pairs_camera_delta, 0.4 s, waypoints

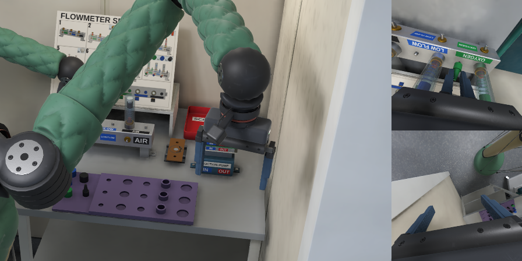R 65 80 1191, -7 84 54, -96 -21 20, 110. L -378 -66 2133, -2 54 84, -100 -9 4, 15. Base. Camera 1272, 7 -84 -54

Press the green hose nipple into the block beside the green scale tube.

R: position x=-1 y=-1 z=+0 | L: position x=-4 y=+4 z=+7 rotation rx=-0.6 ry=-0.4 rz=+0.1 grip=-15 | base forward=+0 left=+0 turn_left=+0.0
